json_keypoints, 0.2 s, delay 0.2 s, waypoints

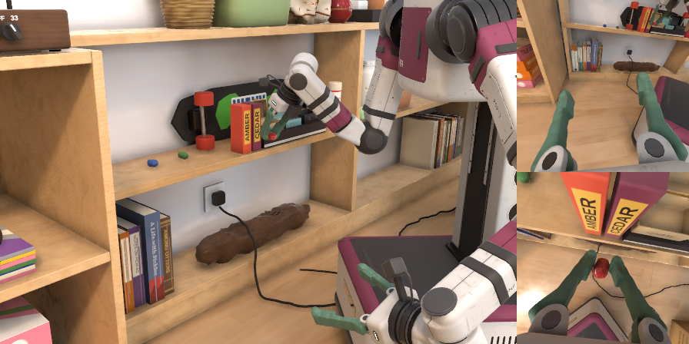R 380 -327 485, 38 -34 -86, -75 -66 -7, 23. L 294 322 366, 57 -81 -12, -74 -57 36, 100. Camera 456 1081 814, -3 -95 -30, -100 3 0
{"right": {"points": [334.8, -285.9, 587.8, 396.3, -312.6, 486.0, 364.3, -341.1, 483.2]}, "left": {"points": [225.7, 419.9, 379.7, 249.9, 288.2, 387.4, 338.6, 356.6, 344.2]}}

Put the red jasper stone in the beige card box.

{"right": {"points": [304.8, -321.6, 592.0, 360.1, -358.7, 491.7, 345.2, -372.6, 490.7]}, "left": {"points": [225.7, 419.9, 379.7, 249.9, 288.2, 387.3, 338.5, 356.7, 344.2]}}
